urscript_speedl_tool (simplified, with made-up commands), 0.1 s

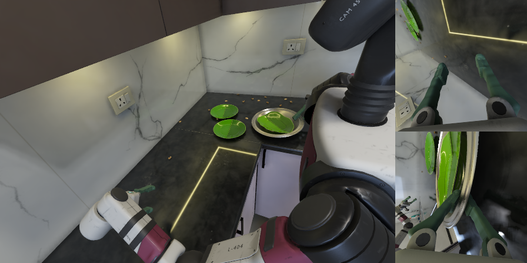R 458 592 829, -82 58 3, 58 82 -2, 2. L -258 527 365, 20 69 70, -20 72 -66, 60. Camera 642, -9 58 81, 99 15 0

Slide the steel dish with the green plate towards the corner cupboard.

right: speedl(in_tool([0.095, 0.010, -0.007, 0.08, 0.27, 0.24]), a=5)
right: rq_move(255)
left: speedl(in_tool([0.000, 0.000, 0.000, 0.00, 0.00, 0.00]), a=5)
left: rq_move(103)
